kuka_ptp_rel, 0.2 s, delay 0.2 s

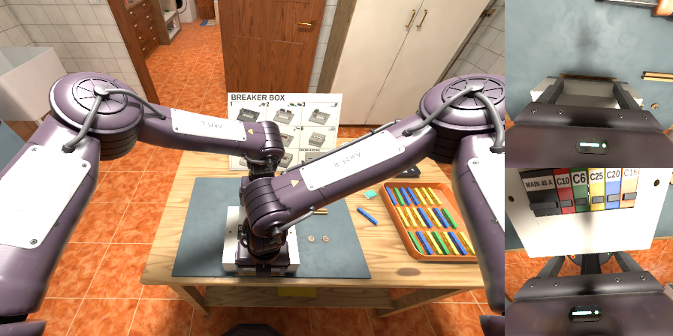R joints 101 12 -117 120 -62 -1 15, 306 -20 75, -3 1 -100, 0 -100 -1, 95. L joints 101 0 -123 78 -60 18 -10, 496 -20 73, -1 0 -100, 0 -100 0, 95. Torso joints 750. Base. Camera 135 1 649, 67 1 -74, 1 -100 0

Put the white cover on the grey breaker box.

R: PTP_REL {A1 0.00, A2 -0.09, A3 0.12, A4 0.45, A5 -0.10, A6 -0.16, A7 0.51}
R: GRIP(95.0)
L: PTP_REL {A1 -0.06, A2 -0.12, A3 -0.13, A4 -0.46, A5 0.03, A6 0.19, A7 -0.28}
